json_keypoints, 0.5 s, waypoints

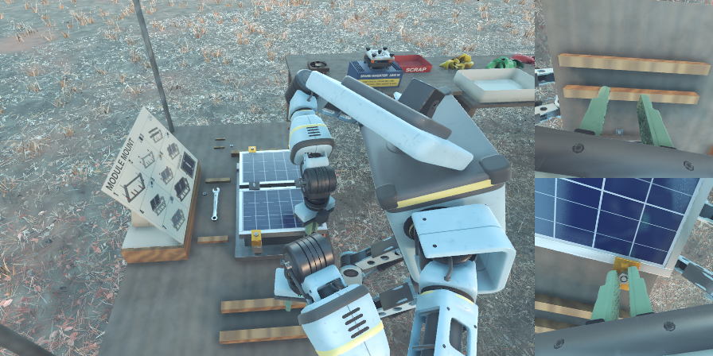R 327 67 928, 0 0 -100, -79 -61 0, 12. L 365 331 989, 1 0 -100, 100 1 1, 34. Base. Camera 405 607 1643, 8 -72 -69, -99 -10 0
{"right": {"points": [327.0, 67.3, 1047.9, 339.6, 77.1, 927.9, 314.2, 57.5, 927.9]}, "left": {"points": [363.4, 331.7, 1108.9, 391.7, 331.3, 989.2, 337.8, 331.0, 988.6]}, "base": [0.0, 0.0, 0.000]}

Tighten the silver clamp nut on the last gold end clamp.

{"right": {"points": [327.0, 67.2, 1048.0, 339.8, 84.0, 928.0, 314.1, 50.6, 928.0]}, "left": {"points": [363.3, 331.3, 1108.5, 391.7, 331.3, 988.9, 337.7, 330.9, 988.2]}, "base": [0.1, -0.2, 0.000]}
